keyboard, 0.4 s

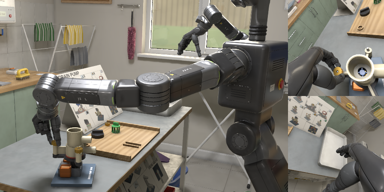R 235 169 1680, 0 100 0, -79 0 61, 96, tips 15 -12 123, 21 106 124, 4 106 125, -13 107 122, -28 104 102. L -279 411 1034, 14 99 0, 48 -7 -88, 16, tips 22 -31 124, 23 -64 125, 5 -61 125, -10 -43 56, -22 -42 51. Base. Camera 539, 1 23 97, 100 -4 0

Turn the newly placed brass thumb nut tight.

L> w1 k5 q31 z5 thumb 3 13 2 index 0 -8 1 middle 0 -7 1
